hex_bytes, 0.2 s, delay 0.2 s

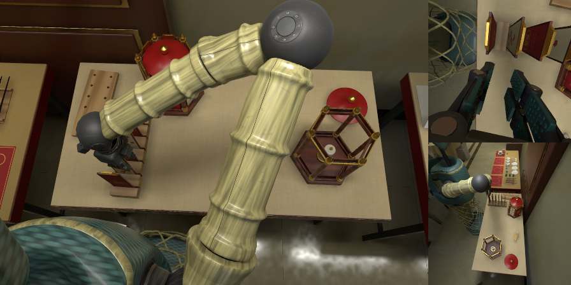R -277 945 291, 0 100 1, 24 -1 97, 28. Base. Camera 1252, -1 94 34, 100 1 0

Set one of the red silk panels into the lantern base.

8C07A28A07FE7FD77BBFA800800800
